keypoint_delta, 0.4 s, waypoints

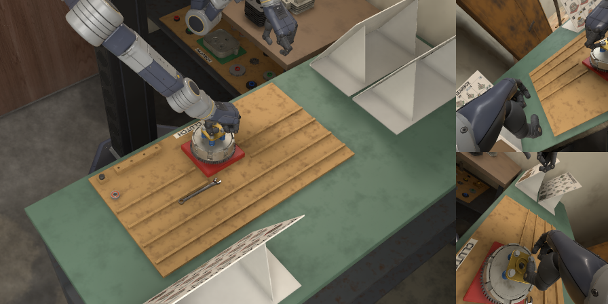R 27 1195 1088, 4 100 1, 89 -4 45, 9, tips 17 30 107, 18 64 108, 6 43 74, -10 40 66, -22 39 60. L 179 1101 1333, 0 100 0, -62 0 79, 24, tips 16 -20 106, 16 -74 108, 6 -44 74, -10 -40 66, -22 -39 59. Base. Camera 1303, 3 76 65, 100 -3 0

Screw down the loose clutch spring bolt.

R504500498512500495480500513t500500500i501500500m500500500r500500499l500500500 L500500500503500496497500504t500501501i500500500m500500499r500500500l500500500 B500500500
